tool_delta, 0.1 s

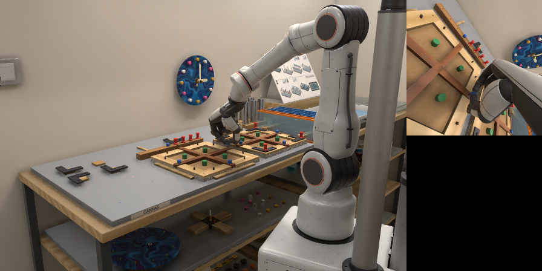R 94 414 1394, 24 95 18, -68 3 73, 0, tips 24 51 154, 26 80 156, 9 64 89, -14 61 80, -31 59 72. Base. Camera 1312, 0 26 96, 100 1 0

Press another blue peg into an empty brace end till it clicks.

R501500507500500500500t504524487i505478486m500500501r500500501l501500501 B500500500
